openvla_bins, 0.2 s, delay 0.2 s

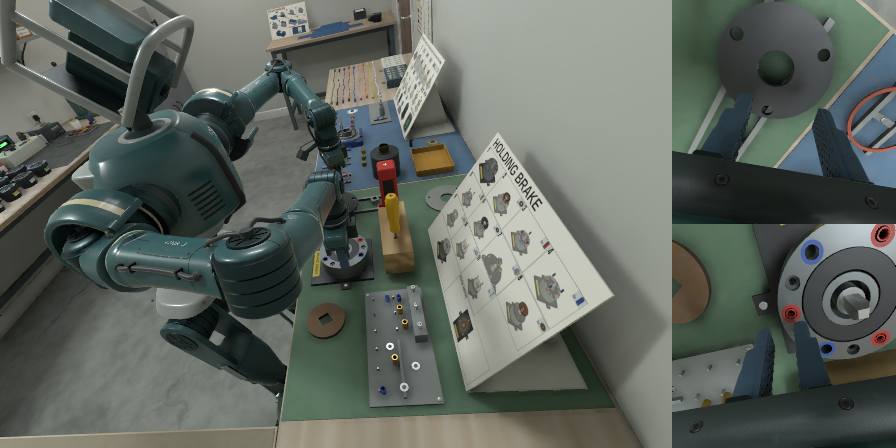R 20 82 771, 20 74 64, 3 -66 75, 19. L 4 -128 1003, 20 74 64, -30 -58 76, 53. Base. Camera 637, -20 -74 -64

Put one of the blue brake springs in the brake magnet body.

151 142 110 128 128 128 43 128 128 128 128 128 128 123 128 128 128
